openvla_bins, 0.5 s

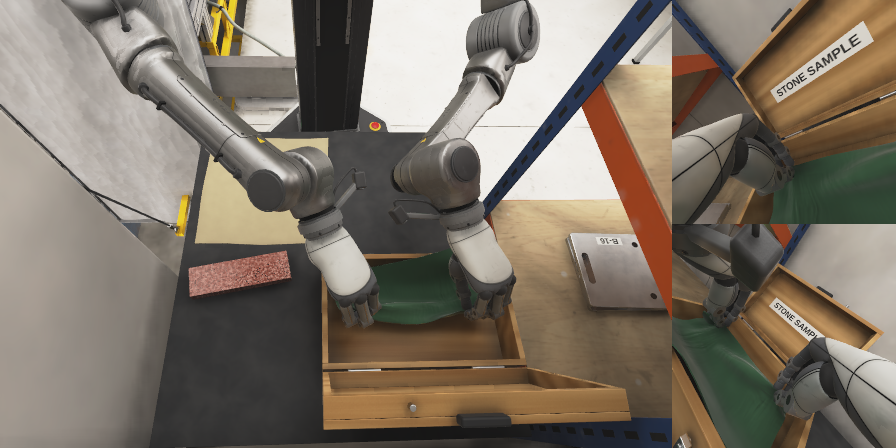R 38 134 599, 12 70 71, 43 61 -67, 0, tips 18 47 132, 25 60 135, 6 60 134, -11 56 131. L 218 133 608, 13 69 71, -44 -60 67, 0, tips 18 -47 132, 24 -61 135, 6 -59 134, -11 -57 131. Base. Camera 1473, 3 -45 -89

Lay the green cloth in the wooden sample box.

127 171 143 124 130 126 0 128 128 128 128 128 128 128 128 128 128 128 128 128 170 144 123 130 128 1 128 128 128 128 128 128 128 128 128 128 128 128 128 128 128
